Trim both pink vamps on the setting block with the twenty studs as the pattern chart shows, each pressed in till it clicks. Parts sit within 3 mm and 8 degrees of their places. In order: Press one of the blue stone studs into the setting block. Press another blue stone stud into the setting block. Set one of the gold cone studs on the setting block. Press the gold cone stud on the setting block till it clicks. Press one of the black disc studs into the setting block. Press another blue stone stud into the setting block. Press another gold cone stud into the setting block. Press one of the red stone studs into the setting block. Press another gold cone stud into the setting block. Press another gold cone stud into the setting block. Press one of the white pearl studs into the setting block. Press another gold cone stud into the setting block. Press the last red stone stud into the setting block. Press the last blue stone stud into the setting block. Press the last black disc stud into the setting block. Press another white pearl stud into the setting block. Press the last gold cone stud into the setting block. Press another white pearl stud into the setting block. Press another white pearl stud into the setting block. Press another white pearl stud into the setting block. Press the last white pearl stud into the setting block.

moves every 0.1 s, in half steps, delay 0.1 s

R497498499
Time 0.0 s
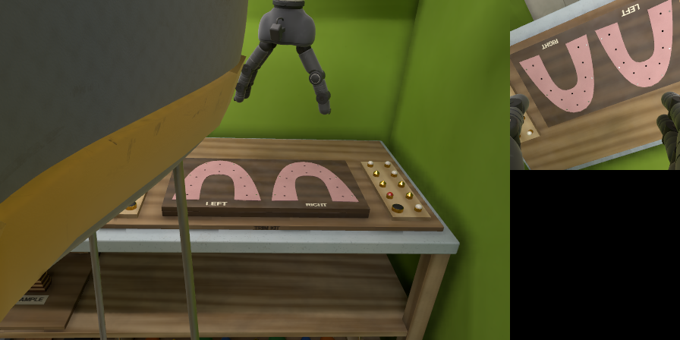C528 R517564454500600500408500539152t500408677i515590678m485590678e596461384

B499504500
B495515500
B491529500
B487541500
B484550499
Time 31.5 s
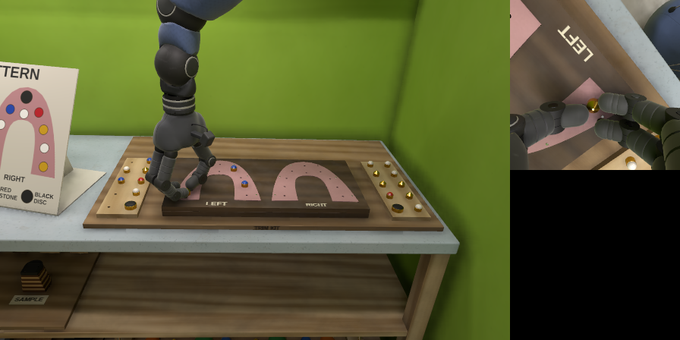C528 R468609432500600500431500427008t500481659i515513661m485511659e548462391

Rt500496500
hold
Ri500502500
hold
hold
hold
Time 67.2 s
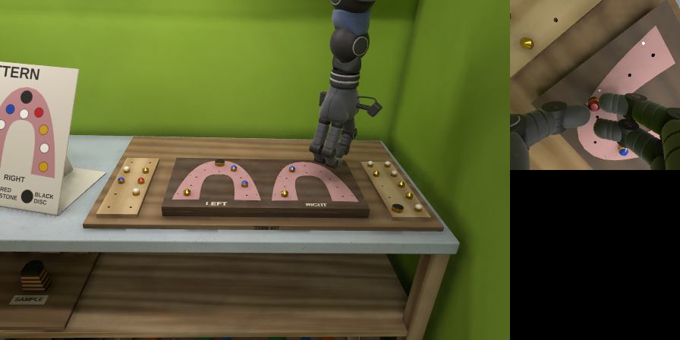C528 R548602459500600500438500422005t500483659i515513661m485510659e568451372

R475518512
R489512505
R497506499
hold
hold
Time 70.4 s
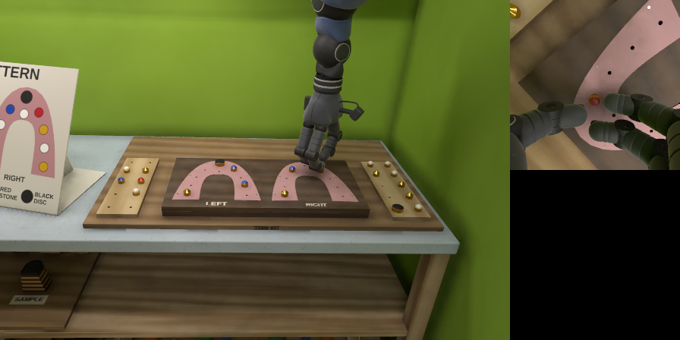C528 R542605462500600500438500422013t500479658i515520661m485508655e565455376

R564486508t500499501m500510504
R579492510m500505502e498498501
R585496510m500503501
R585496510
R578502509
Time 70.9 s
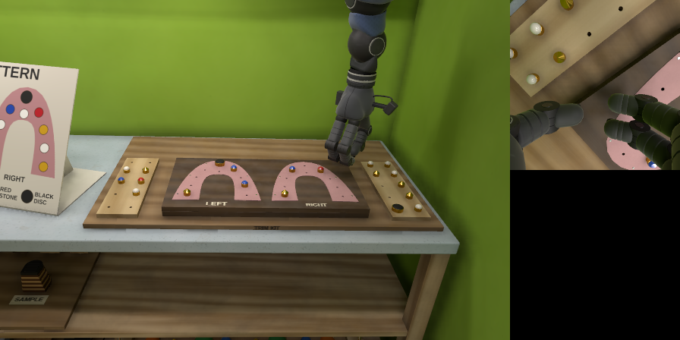C528 R559603464500600500438500422024t500476659i515523661m485521660e566453374

R566508508
R547516506
R530522503
R513520500
R504512498
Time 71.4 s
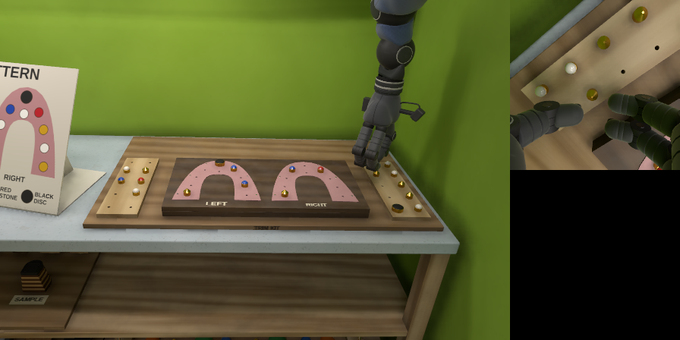C528 R576608467500600500438499422024t500476659i515523661m485522660e564457376

hold
hold
hold
R497510499t500506499i500494499m500495500
R497522499
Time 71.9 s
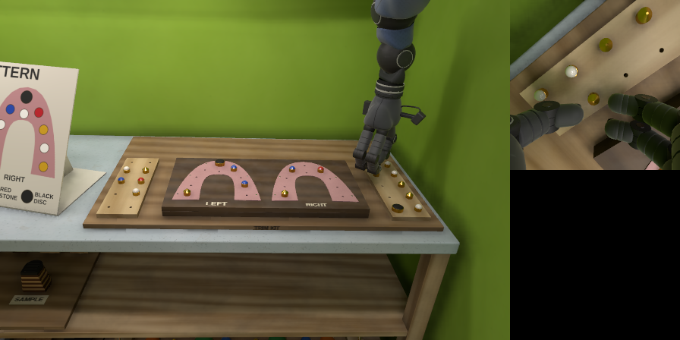C528 R576609467500600500438500422024t500476659i515523661m485522660e564459376

R497520499
R497510499t500503500i500495500m500495500
Ri500495500m500495500
R496498497t500502500m500495500
Rt500503500i500495500m500495500
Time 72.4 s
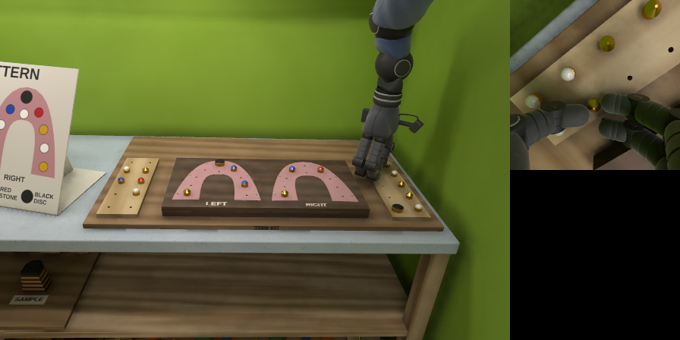C528 R576613467500600500438500422009t500483658i515515660m485514660e562462377

Rt500504500i500495500m500495500
Rt500499500i500501500m500495500
Rt500500499i500499499m500501500
Rt500502498i500498498m500500499
Rt500503499i500497499
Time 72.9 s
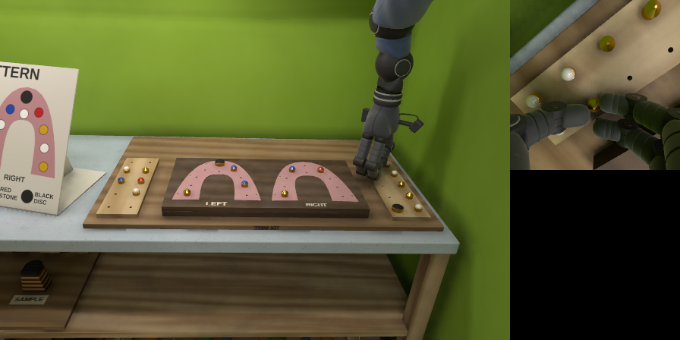C528 R576613467500600500438500422006t500483658i515513660m485510660e562462377

hold
hold
R497480499
R496462497
R488448495
R474448488
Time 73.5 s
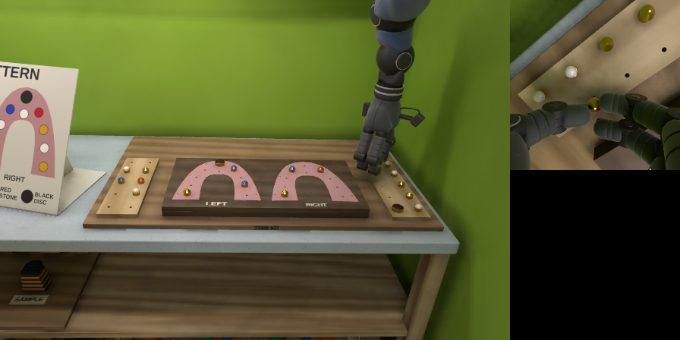C528 R576609467500600500438501422005t500484659i515513661m485510659e564460376

R451458477e514472488
R430474470e514480487
R416488465e510490488
R416494465e507500492
R420500468e504506494
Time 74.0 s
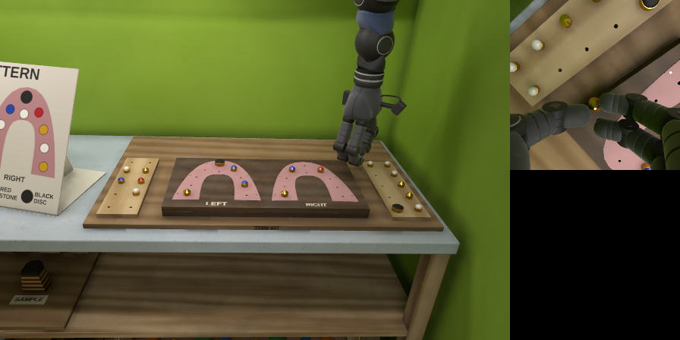C528 R560601460501600501438501422005t500484659i515513661m485510659e569451370

R430506470e501510497
R446512477e496514502
R463518483e494518505
R478516491
R491512495
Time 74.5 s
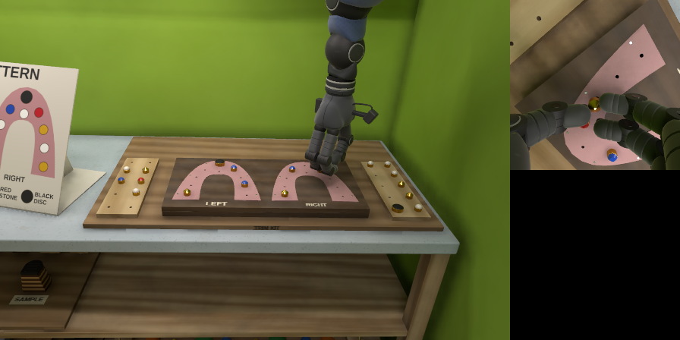C528 R546605454501600500438500422005t500484659i515513661m485510659e570452369

R497502499
hold
hold
hold
R499498498
R499500498
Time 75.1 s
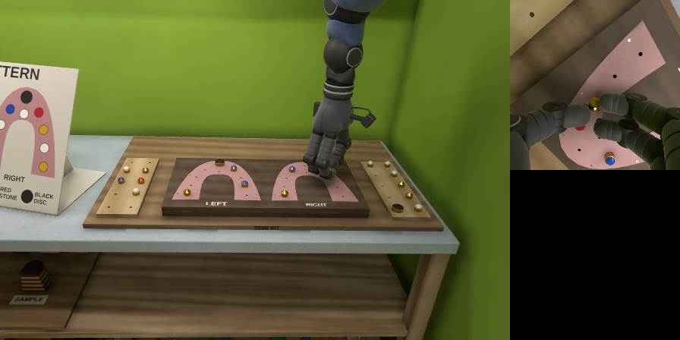C528 R546606454500600500438500422005t500484659i515513661m485510659e570453369

R499504498
R497506499
R497504499
hold
hold
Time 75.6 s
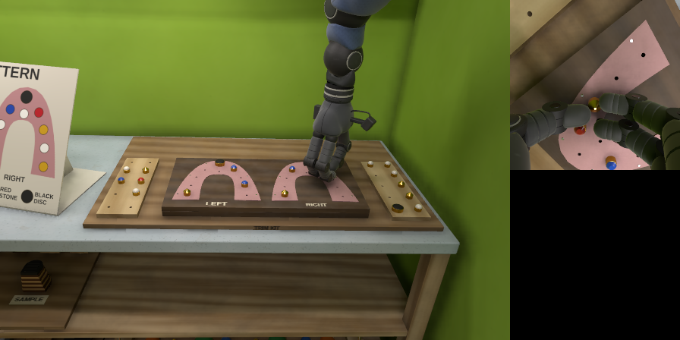C528 R546608454500600500438500422005t500484659i515513661m485510659e569455370

R496500497t500503499i500495498m500498500
R497506499t500508496i500491495m500495498
R497508499t500513493i500487493m500491496
R497506499t500515491i500486492m500491495
R496508497t500515491i500484492m500493496
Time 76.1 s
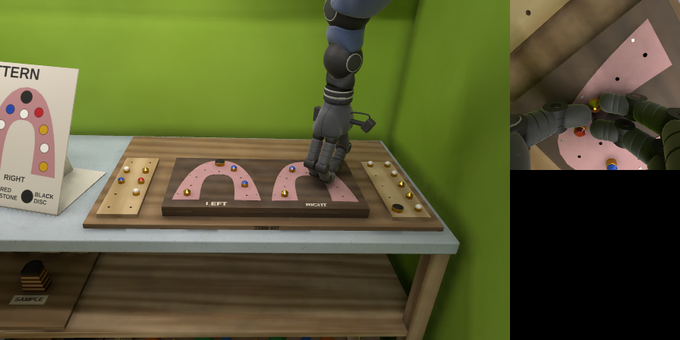C528 R546609454500600500438500422002t500485659i515514661m485504657e569455370

R496512497
Ri500483491
R496512495
Rt500515491i500484493
hold
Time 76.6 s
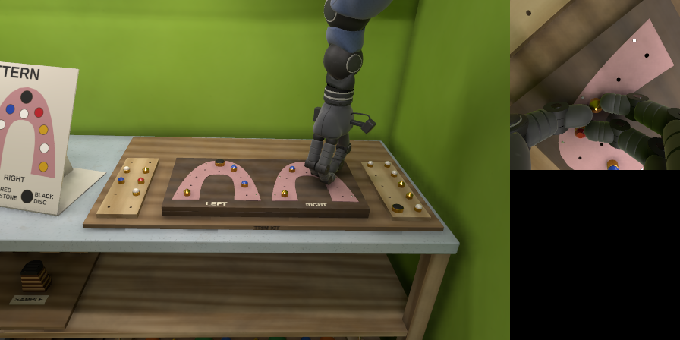C528 R546609454500600500438500422000t500485658i515515660m485500655e569456370

hold
R496508495t500508496i500491497m500499500
R494502496t500499500i500499500m500499500
R494498496t500498500i500501500m500502500
R496492495t500497500i500503500m500503500
R496478497t500496500i500505500m500505500
R502464499t500493500i500508500m500514502
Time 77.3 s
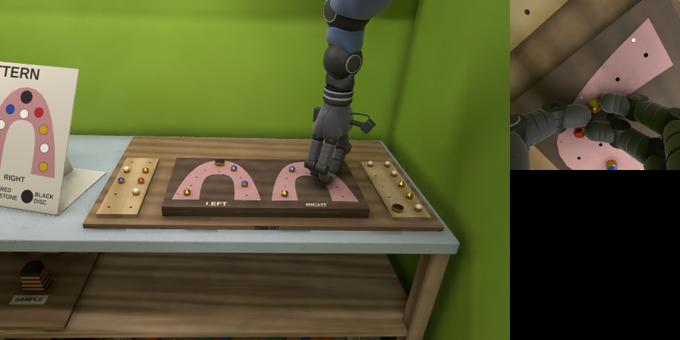C528 R546609454500600500438500422002t500483659i515515660m485501655e569456370

R522466500500504500500t500493500m500517504
R551476499500506500500m500516504
R578488500500508500500t500498500m500510503e508500489
R594494501500510500500m500506502e506504490
R601496502500510500500e504508494
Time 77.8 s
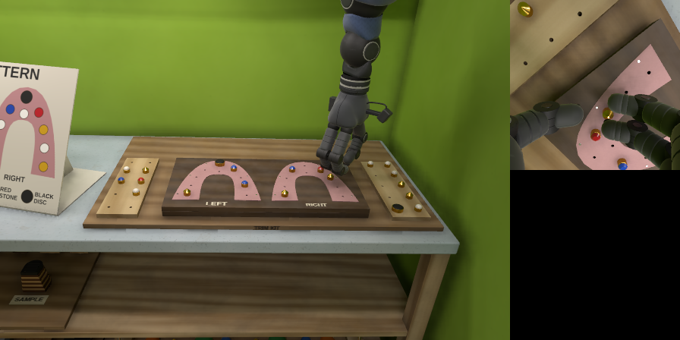C528 R556603454500600500435500424023t500476658i515523661m485519659e572452366

R601496502500510500500e501514497
R592498502500510500500e496516502
R580504501502510499500
R560514500501510497500
R539524498501508497500
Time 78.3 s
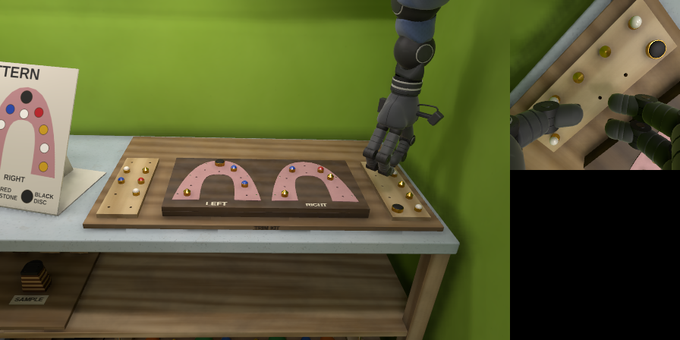C528 R580604455499600500429499430024t500476659i515523661m485522660e573454364

R517522498
R505514497
R497504499
hold
R497496499500502500500
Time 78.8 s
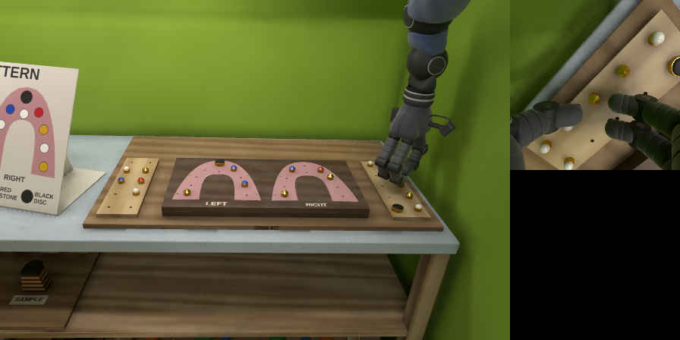C528 R588609455500600500426500433024t500476659i515523661m485522660e572458365

hold
hold
R497510499t500506500i500495499m500496500
R497520499
R496518497t500506500i500494499m500495500
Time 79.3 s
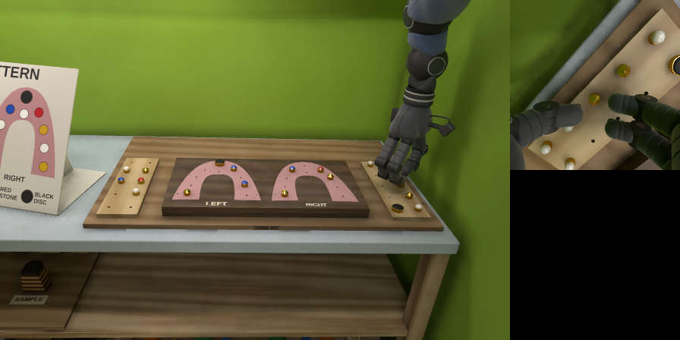C528 R588610455499600500425500434023t500477659i515522660m485522660e572459366

R497508499t500504500i500495500m500495500
R497502499i500495500m500496500
Rt500502500i500496500m500495500
Rt500503500i500495500m500495500
Rt500504500i500495500
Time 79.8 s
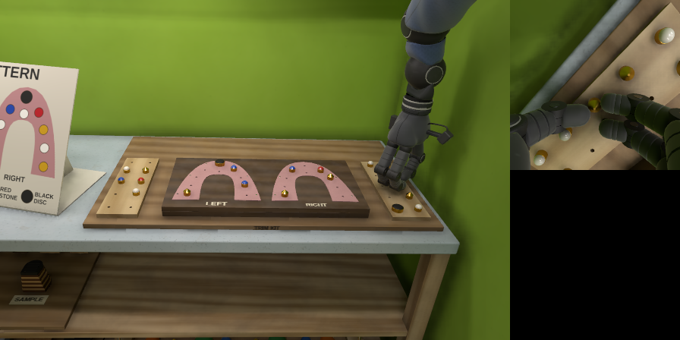C528 R588613455499600500425500434009t500483659i515514660m485515660e571462366

Rt500499499i500500501m500495500
Rt500499499i500500499m500495500
R497498499t500501499i500499499m500499500
Rt500503499i500497499
hold
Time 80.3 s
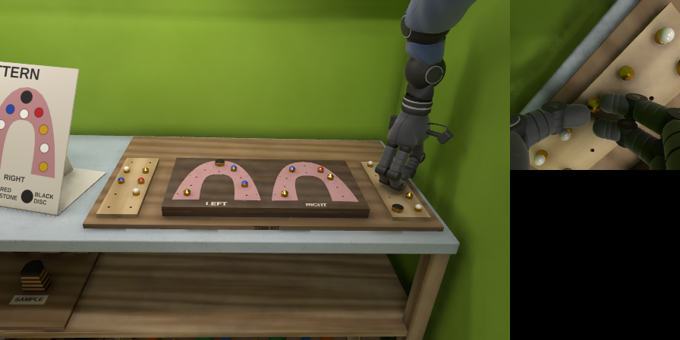C528 R588613455499600500425500434005t500483659i515513660m485509660e571462366

Ri500497499
R497494499
R497480499
R495462498
R482446495500502500500
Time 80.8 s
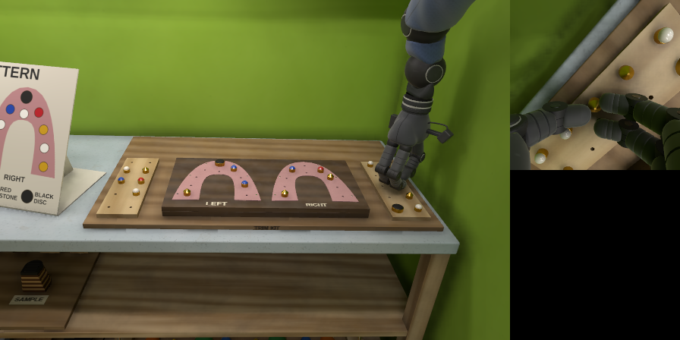C528 R588612455500600500425500434005t500484659i515514661m485510660e571461366

R463444489500506500500
R431458483500510500500e513478489
R404478478500510500500e508486489
R389490474498510501500
R387496475498512501500
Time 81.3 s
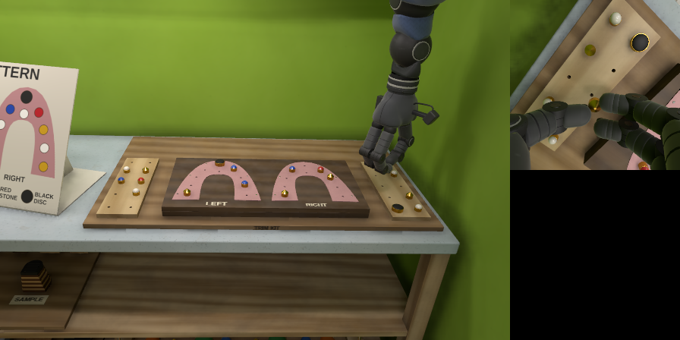C528 R575602452500600501421501438005t500484659i515514661m485510660e576452360

R387498475498512501500
R389498474498510501500
R389496474500510500500e495510507
R387498473500510500500e488510517
R387498473499512503500e486514520
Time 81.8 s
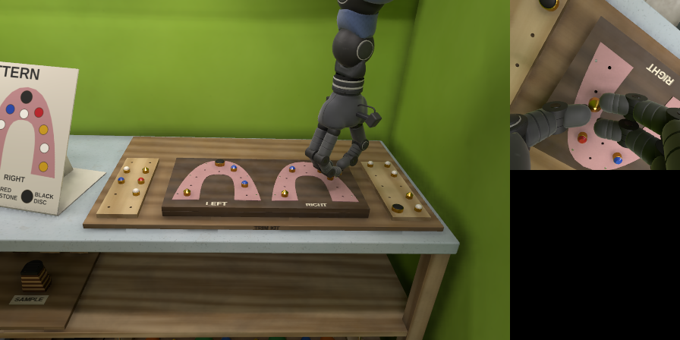C528 R545601445501600501415501447005t500484659i515514661m485510660e576454360

R387498475499512503500
R388500472498510501500
R392496475500510500500
R397498477501510502500
R409504478499510503500e477520527
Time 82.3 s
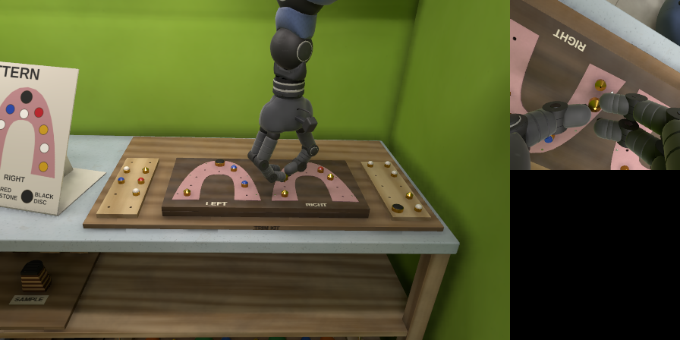C528 R516601438501600501410501456005t500484659i515514661m485510660e572457365

R429512482498510501500
R448516490500508500500
R471518494
R487514495
R496506497
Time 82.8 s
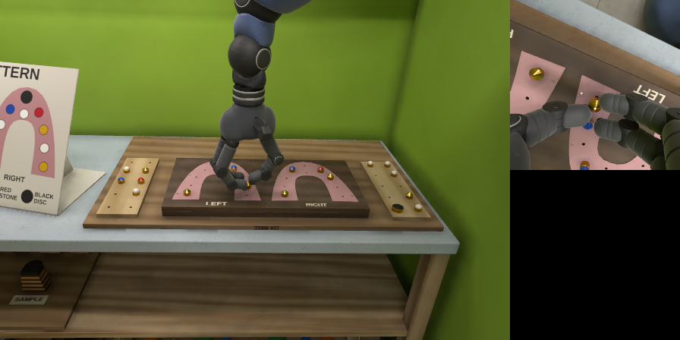C528 R499605434500600500407500463005t500484659i515514661m485510660e567462371

R497500499
hold
hold
R499498498
R499502498
R499506498
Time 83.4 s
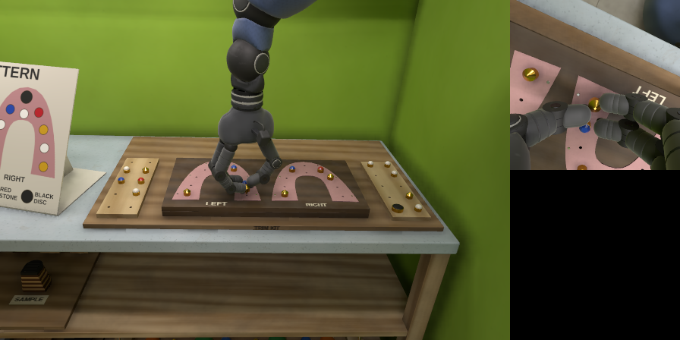C528 R499606434500600500407500463005t500484659i515514661m485510660e567463371

R497506499
hold
R496500497
hold
R497498499
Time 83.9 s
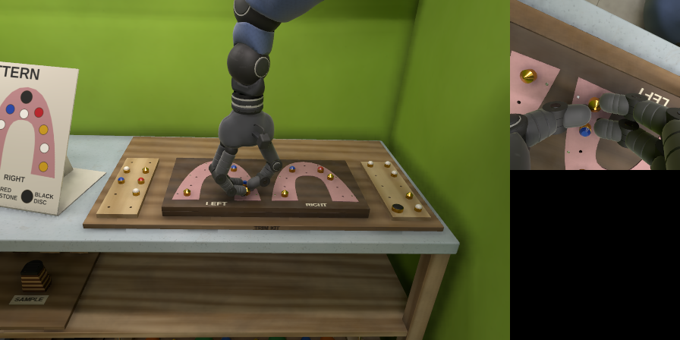C528 R499608434500600500407500463005t500484659i515514661m485510660e567464371

Rt500504498i500495497m500499499
R497500499t500508496i500492495m500496497
R497504499t500513493i500488493m500492495
R497508499t500515491i500486491m500491494
R496508497t500515491i500485491m500493496
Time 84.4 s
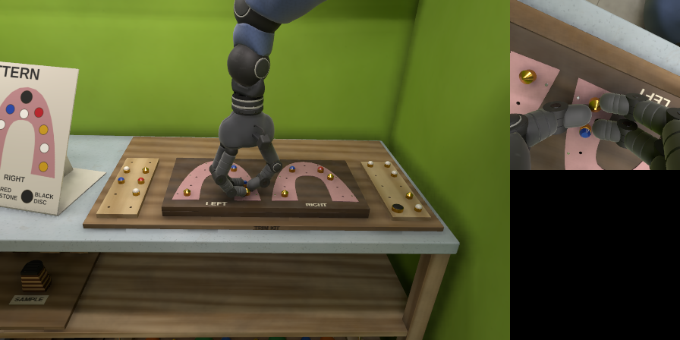C528 R499609434500600500407500463003t500485659i515514661m485507657e567465371

R495508498i500484491
R495512498m500498500
hold
R495512498t500515491i500484493
hold
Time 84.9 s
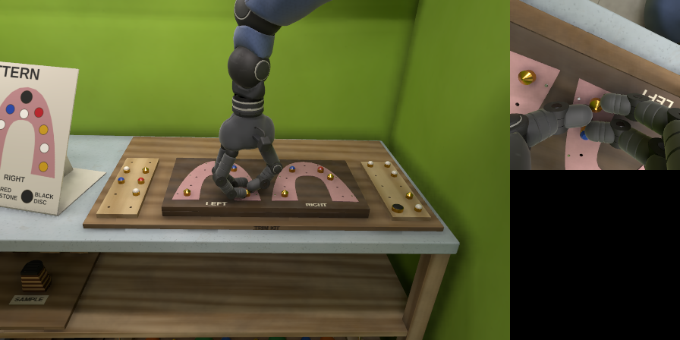C528 R500609434500600500407500463000t500485658i515515660m485500654e566466371

hold
R494508496t500508496i500492497
R494504496t500500499i500499500m500500499
R494500496t500498500i500501500m500502500
R495492498500502500500t500497500i500503500m500503500
R496478497t500496500i500505500m500505501
R495466498t500493500i500509500m500514502
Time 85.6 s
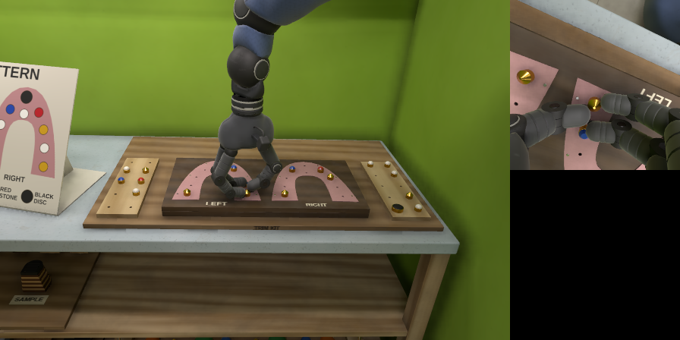C528 R499609434500600500407500463002t500483659i515515660m485501654e566466371

R473468500500504500500t500493500i500507500m500517504e495484512
R448476503500510500500i500504500m500515504
R426488507500516500500t500498500m500510504
R410496508500518500500
R402496508500518500500e448520552
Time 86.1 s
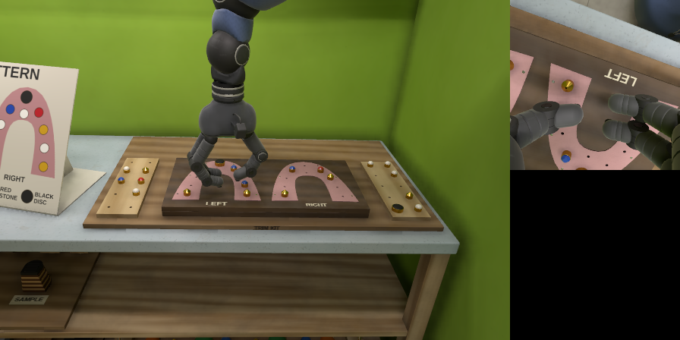C528 R488603435500600500404500472023t500476658i515523660m485520659e563464375

R401496506500518500500
R401498506500518500500m500501500
R402498506500518500500
R403498507500516500500
R404500509500516500500e436520547
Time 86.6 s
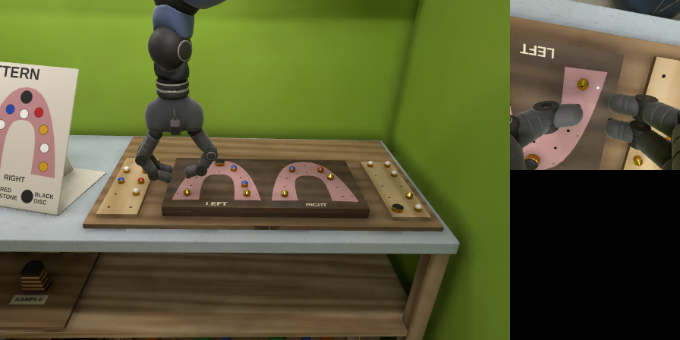C528 R462603437500600500401500488024t500476658i515523660m485522660e549470388

R410504507500518500500
R422508505500518500500
R444518503500514500500
R463524502500512500500
R479522499500508500500
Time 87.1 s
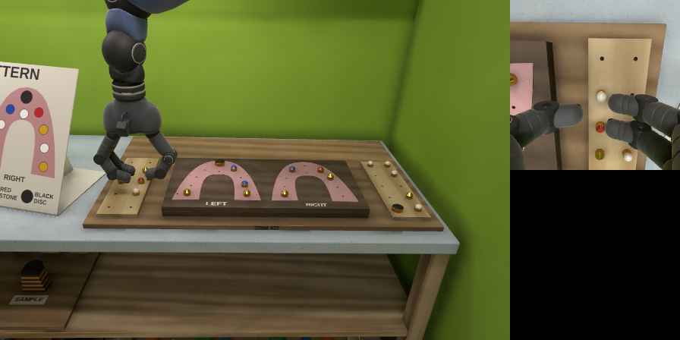C528 R442606439500600500400500503024t500476658i515523660m485522660e534476398

R491514500
hold
hold
hold
R497510499t500505500i500495500m500495500
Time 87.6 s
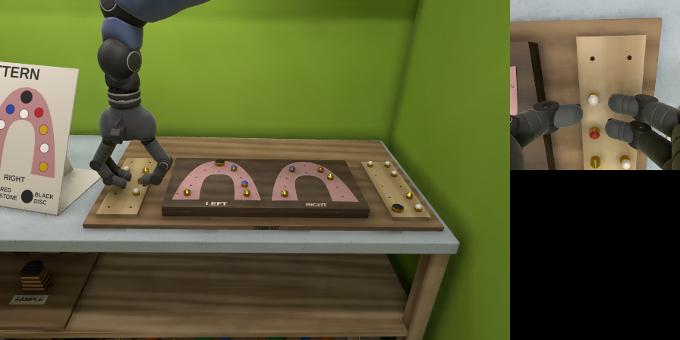C528 R441609439500600500400500506024t500476659i515523660m485522660e531480399

R499520498
R499520498t500505500i500495500
R498512501t500503500i500495500m500495500
Rt500503500i500495500m500495500
Rt500503500i500495500
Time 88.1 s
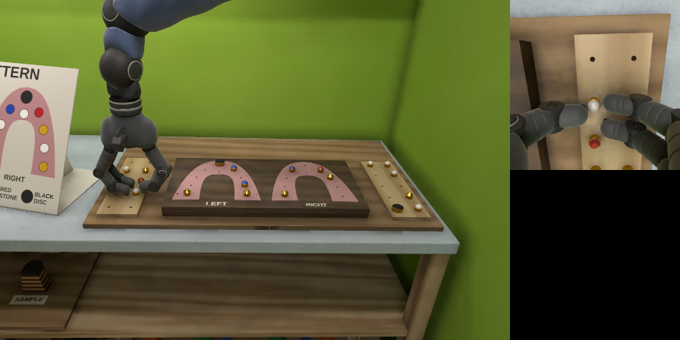C528 R441613439500600500400500506013t500481659i515517660m485516660e530482398

Rt500504500i500495500m500495500
R499498498t500504500i500495500m500495500
Rt500499500i500498500m500495500
Ri500499499m500495500
Rt500502498i500497498m500500499
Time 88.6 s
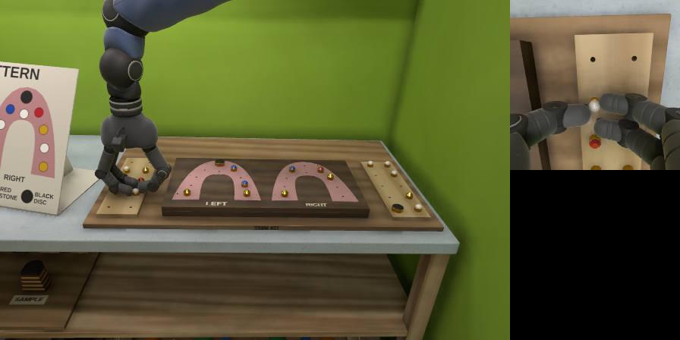C528 R441613439500600500400500506005t500483659i515513661m485509660e530482398

hold
Rt500504499i500497499m500501500
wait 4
R497500499
hold
hold
R497484499
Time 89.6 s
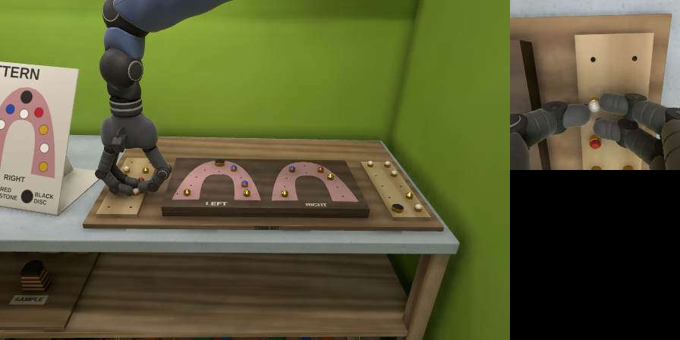C528 R441613439500600500400500506005t500484659i515513661m485509660e530482398

R499464498500502500500
R512450501500508500500e521466498
R530448503500512500500
R562460508500516500500
R588478510500520500500
